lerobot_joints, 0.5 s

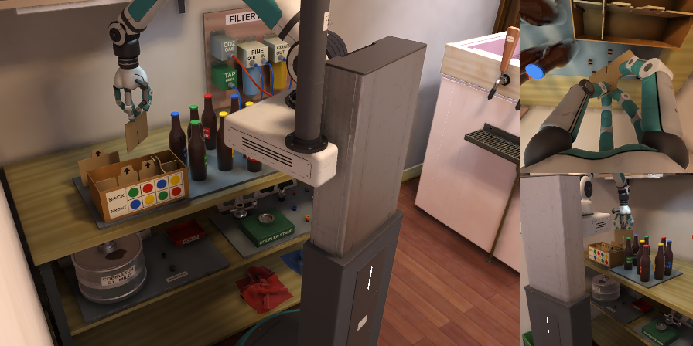R joints -13 45 87 0 48 -12, 652 140 258, 0 0 -100, 90 43 0, 1, tips 0 -5 145, 41 -13 147, 6 8 144, -6 8 145, -41 -13 147. Torso joints 862. Base. Camera -579 899 888, 57 -63 -52, -73 -68 1
{"j1.pos": -13.2, "j2.pos": 44.9, "j3.pos": 86.9, "j4.pos": -0.1, "j5.pos": 47.8, "j6.pos": -12.0, "grip.pos": 1, "thumb_x.pos": 0.0, "thumb_y.pos": -4.9, "thumb_z.pos": 144.9, "index_x.pos": 41.1, "index_y.pos": -13.0, "index_z.pos": 146.9, "middle_x.pos": 6.2, "middle_y.pos": 8.4, "middle_z.pos": 144.2, "ring_x.pos": -5.7, "ring_y.pos": 8.3, "ring_z.pos": 144.6, "little_x.pos": -41.1, "little_y.pos": -13.0, "little_z.pos": 146.9, "t1.pos": 861.9, "forward.pos": 0.0, "left.pos": 0.0, "turn_left.pos": 0.0}

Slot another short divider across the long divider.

{"j1.pos": -17.5, "j2.pos": 38.9, "j3.pos": 94.1, "j4.pos": -0.1, "j5.pos": 47.0, "j6.pos": -29.0, "grip.pos": 0, "thumb_x.pos": 0.0, "thumb_y.pos": 14.5, "thumb_z.pos": 130.6, "index_x.pos": 41.4, "index_y.pos": -13.4, "index_z.pos": 147.1, "middle_x.pos": -1.6, "middle_y.pos": -2.1, "middle_z.pos": 136.1, "ring_x.pos": 2.8, "ring_y.pos": -2.1, "ring_z.pos": 136.3, "little_x.pos": -41.4, "little_y.pos": -13.4, "little_z.pos": 147.1, "t1.pos": 861.8, "forward.pos": -0.2, "left.pos": 0.0, "turn_left.pos": 0.0}
